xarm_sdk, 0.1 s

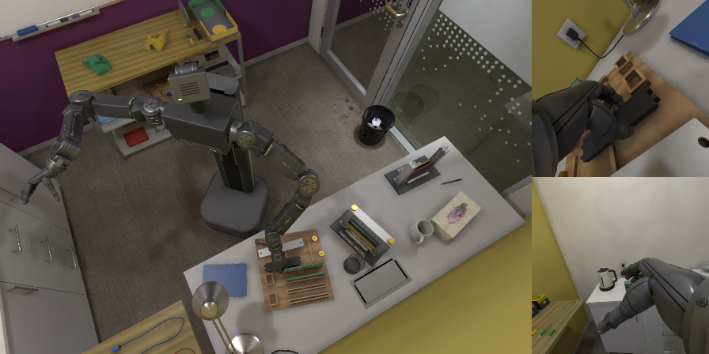R 562 -402 1296, 80 28 -53, 47 -84 27, 81, tips 13 -10 103, 18 89 104, 3 90 105, -11 90 102, -24 88 86. L 448 441 782, 1 8 -100, -87 -49 -5, 34, tips 12 -16 104, 20 -63 105, 5 -63 105, -8 -34 49, -18 -34 44. Base. Camera 700 494 2291, -41 -15 -90, -30 96 -2
right.set_servo_cartesian([562.2, -401.8, 1296.2, 153.4, -53.7, 51.3])
right.set_gripper_position(850)
right.move_thumb(12.6, -10.4, 103.3)
right.move_index(17.7, 89.0, 104.3)
right.move_middle(3.3, 89.6, 105.3)
right.move_ring(-10.5, 89.9, 102.2)
right.move_little(-23.6, 87.9, 85.7)
left.set_servo_cartesian([448.3, 440.6, 782.5, -177.1, 3.8, -60.3])
left.set_gripper_position(354)
left.move_thumb(12.4, -16.4, 104.3)
left.move_index(20.3, -62.6, 105.3)
left.move_middle(4.8, -62.7, 105.2)
left.move_ring(-8.3, -34.4, 48.8)
left.move_little(-17.5, -34.1, 44.1)
base.move(0.0, 0.0, 0.0)

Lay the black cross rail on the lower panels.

right.set_servo_cartesian([562.0, -401.8, 1296.3, 153.4, -53.8, 51.2])
left.set_servo_cartesian([447.8, 440.4, 808.6, -177.0, 3.9, -60.2])
left.set_gripper_position(200)
left.move_thumb(15.2, -43.6, 96.1)
left.move_index(19.0, -49.1, 102.2)
left.move_middle(4.4, -49.0, 100.9)
left.move_ring(-8.4, -35.0, 47.8)
left.move_little(-17.3, -34.6, 43.5)
